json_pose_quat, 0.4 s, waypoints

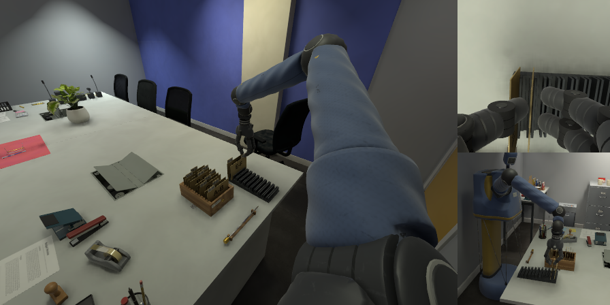R 736 -800 917, -4 0 -100, -100 -9 4, 11, tips 0 -17 177, 15 17 178, -15 16 178. Base. Head -44 31. Camera 120 -72 1489, 61 -60 -52, -70 -72 0
{"arm": {"position": [0.736, -0.800, 0.917], "rotation": [0.014, 0.738, -0.675, -0.016], "gripper": 0.011, "thumb": [0.000, -0.017, 0.177], "index": [0.015, 0.017, 0.178], "middle": [-0.015, 0.016, 0.178]}, "base": [0.000, 0.000, 0.000], "head": [-0.773, 0.536]}

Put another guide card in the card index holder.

{"arm": {"position": [0.735, -0.801, 0.906], "rotation": [0.013, 0.738, -0.675, -0.015], "gripper": 0.000, "thumb": [0.000, -0.009, 0.177], "index": [0.015, 0.011, 0.178], "middle": [-0.015, 0.007, 0.178]}, "head": [-0.772, 0.536]}
